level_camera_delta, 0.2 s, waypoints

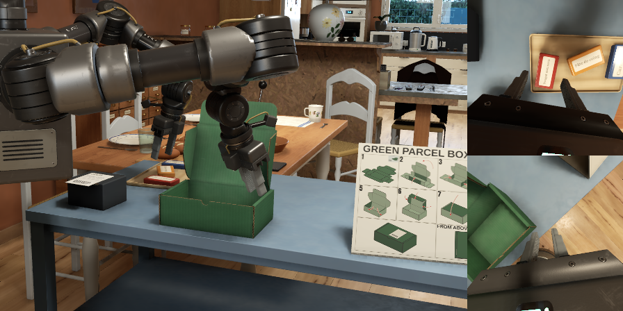R 58 374 1344, 33 91 26, 62 0 -78, 26. L -210 410 1848, -23 97 12, 46 0 89, 65. Base. Camera 1314, 0 22 98, 100 -2 0

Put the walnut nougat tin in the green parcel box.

R500500500500500500500 L499545507500495500500 B500500500
